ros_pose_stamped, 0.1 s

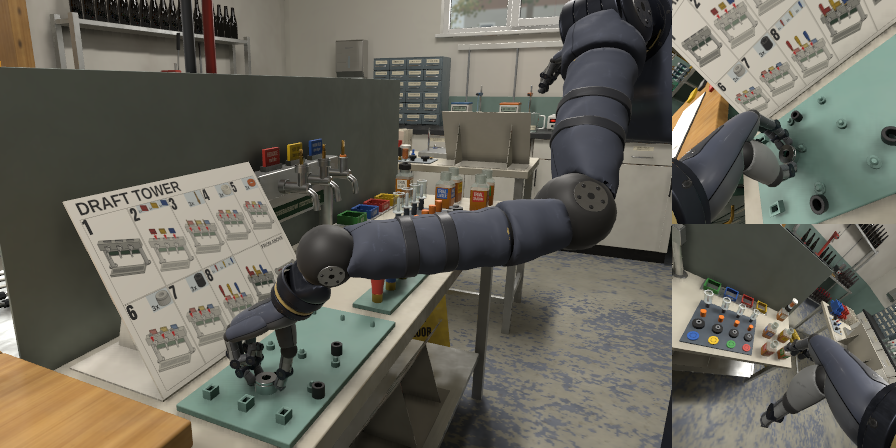R 420 -379 1226, 0 0 -100, 100 0 0, 96, tips 15 -12 123, 21 106 124, 4 106 125, -13 107 122, -28 104 102. L 253 728 849, 0 0 -100, -92 -39 0, 26, tips 15 -24 124, 24 -64 125, 6 -65 125, -10 -41 61, -21 -40 56. Base. Camera -282 1060 1233, 73 -63 -26, -65 -76 0
right_pose: {position: {x: 0.4197, y: -0.3793, z: 1.2263}, orientation: {x: -0.707, y: -0.707, z: 0.000, w: 0.000}}
right_gripper: {position: 0.0960}
right_thumb: {thumb_x: 0.0150, thumb_y: -0.0120, thumb_z: 0.1231}
right_index: {index_x: 0.0211, index_y: 0.1056, index_z: 0.1242}
right_middle: {middle_x: 0.0040, middle_y: 0.1063, middle_z: 0.1253}
right_ring: {ring_x: -0.0125, ring_y: 0.1067, ring_z: 0.1216}
right_little: {little_x: -0.0281, little_y: 0.1044, little_z: 0.1022}
left_pose: {position: {x: 0.2532, y: 0.7281, z: 0.8493}, orientation: {x: -0.834, y: 0.552, z: -0.002, w: 0.001}}
left_gripper: {position: 0.0256}
left_thumb: {thumb_x: 0.0146, thumb_y: -0.0241, thumb_z: 0.1244}
left_index: {index_x: 0.0242, index_y: -0.0641, index_z: 0.1255}
left_middle: {middle_x: 0.0061, middle_y: -0.0651, middle_z: 0.1247}
left_ring: {ring_x: -0.0098, ring_y: -0.0406, ring_z: 0.0610}
left_little: {little_x: -0.0208, little_y: -0.0401, little_z: 0.0556}
base: {forward: 0.0000, left: 0.0000, turn_left: 0.000}

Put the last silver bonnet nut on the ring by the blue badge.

right_pose: {position: {x: 0.4198, y: -0.3792, z: 1.2263}, orientation: {x: -0.707, y: -0.707, z: 0.000, w: 0.000}}
left_pose: {position: {x: 0.2532, y: 0.7282, z: 0.8492}, orientation: {x: -0.834, y: 0.552, z: -0.002, w: 0.001}}
left_gripper: {position: 0.0108}
left_thumb: {thumb_x: 0.0161, thumb_y: -0.0340, thumb_z: 0.1225}
left_index: {index_x: 0.0235, index_y: -0.0588, index_z: 0.1244}
left_middle: {middle_x: 0.0056, middle_y: -0.0614, middle_z: 0.1230}
left_ring: {ring_x: -0.0098, ring_y: -0.0406, ring_z: 0.0589}
left_little: {little_x: -0.0208, little_y: -0.0398, little_z: 0.0540}
